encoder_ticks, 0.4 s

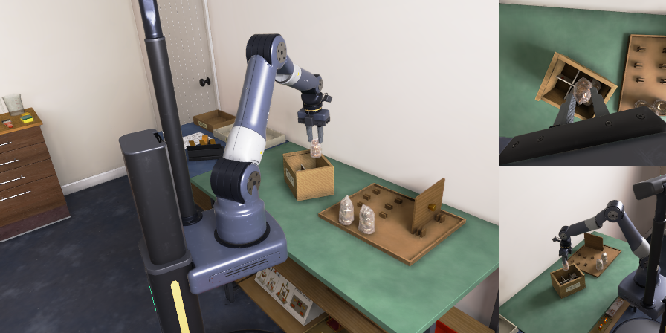R joints -34 40 74 -1 58 2, 503 300 213, 11 7 -99, 53 -85 0, 31. Torso joints 562. Base. Camera -238 -882 782, 33 84 -43, 91 -40 -9
1659,2502,2892,2042,2713,2074,31,562,0,0,2048

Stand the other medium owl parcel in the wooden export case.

1656,2527,2909,2041,2670,2077,20,562,0,0,2048
